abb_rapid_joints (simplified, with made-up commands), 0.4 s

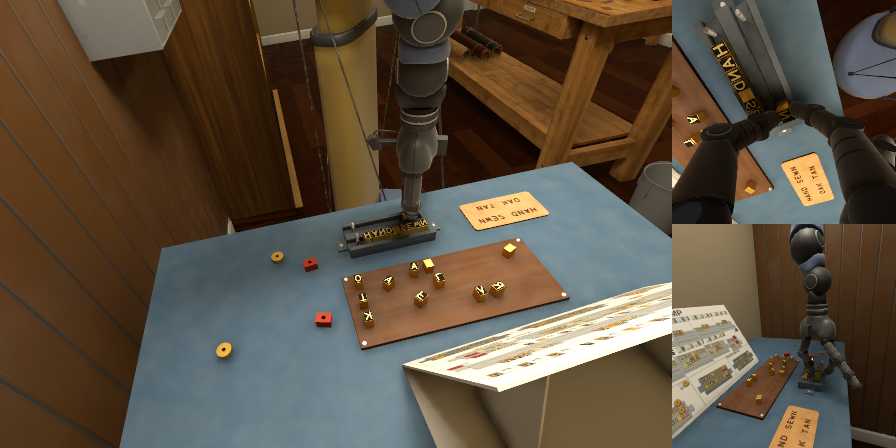R joints -3 103 -62 126 -26 -19 8, 240 -628 56, 0 1 -100, -14 99 1, 64, tips 0 -17 176, 15 15 178, -15 125 156. Torso joints 884. Base. Camera 353 -1179 528, -34 65 -68, 92 38 -10
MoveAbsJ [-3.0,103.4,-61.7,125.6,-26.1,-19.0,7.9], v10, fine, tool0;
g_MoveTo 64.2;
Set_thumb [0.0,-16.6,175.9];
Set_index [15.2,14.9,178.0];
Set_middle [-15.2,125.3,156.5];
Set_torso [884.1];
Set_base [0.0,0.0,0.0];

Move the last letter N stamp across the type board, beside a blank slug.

MoveAbsJ [-3.0,102.6,-61.5,125.1,-26.4,-19.3,7.8], v20, fine, tool0;
g_MoveTo 50.5;
Set_thumb [0.0,-14.0,178.0];
Set_index [15.2,13.9,178.1];
Set_middle [-15.2,126.6,155.5];
